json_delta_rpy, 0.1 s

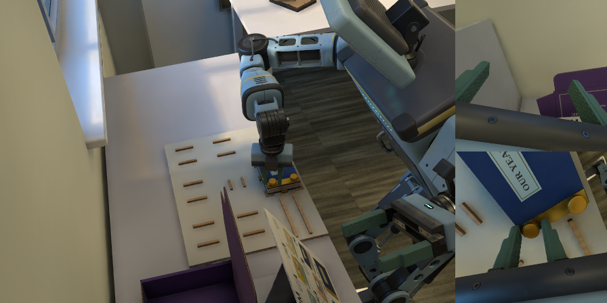R 409 -96 840, 0 -1 -100, -94 35 0, 29. L 430 464 1247, 99 7 -8, 3 -90 -44, 110. Base. Camera 693 872 1855, -12 -74 -66, -97 23 -8

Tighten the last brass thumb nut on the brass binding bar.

{}
